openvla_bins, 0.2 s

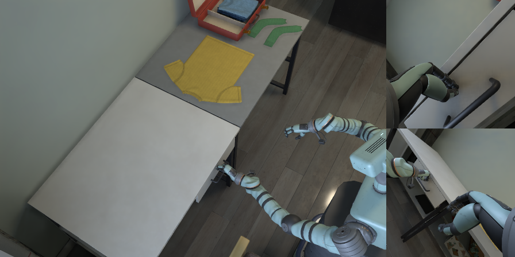R 486 40 1954, -20 46 86, -96 -28 -7, 36, tips 13 15 105, 17 63 105, 3 63 105. L 135 206 2063, -61 0 79, 59 67 45, 0, tips 12 -33 103, 18 -41 105, 4 -41 104. Base. Camera 1955, -6 -51 -86

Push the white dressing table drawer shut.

128 128 128 128 128 128 113 128 128 128 128 128 128 128 128 128 145 135 114 124 134 126 17 128 136 130 129 120 130 128 121 129 128 128 128
